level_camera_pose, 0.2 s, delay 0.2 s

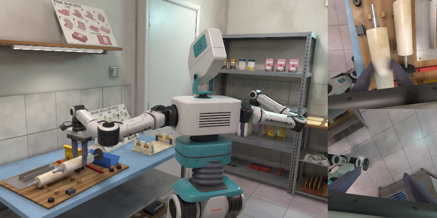R 578 463 1638, 0 100 0, 95 0 32, 128. L -407 523 1253, 0 100 0, -85 0 52, 53. Base. Camera 635, 1 19 98, 100 -3 0
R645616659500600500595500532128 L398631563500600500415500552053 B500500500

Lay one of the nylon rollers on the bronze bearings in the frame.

R645616660500600500595500532128 L413626585500600500416500554043
